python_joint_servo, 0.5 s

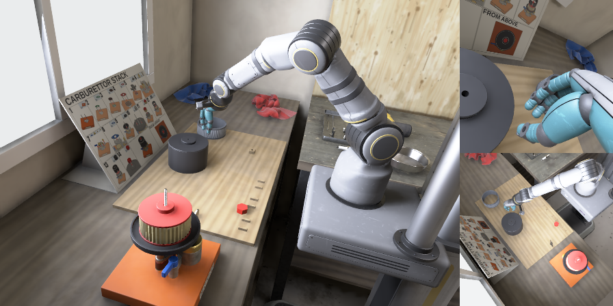R joints -23 39 -47 103 11 19 32, 533 -174 946, -1 0 -100, 64 -77 -1, 18, tips 13 25 105, 20 55 105, 5 55 106. Torso joints 585. Base. Camera 209 779 1430, 21 -84 -49, -95 -29 9
arm.servo_j([-0.407, 0.673, -0.813, 1.797, 0.189, 0.335, 0.553])
arm.gripper.move(0.018)
arm.move_thumb(0.013, 0.025, 0.105)
arm.move_index(0.020, 0.055, 0.105)
arm.move_middle(0.005, 0.055, 0.106)
torso.move(0.585)
base.move(0.000, 0.000, 0.000)

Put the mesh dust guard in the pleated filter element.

arm.servo_j([-0.014, 0.973, -0.723, 1.368, 0.291, 0.465, 0.579])
arm.move_thumb(0.013, 0.024, 0.105)
arm.move_index(0.020, 0.054, 0.106)
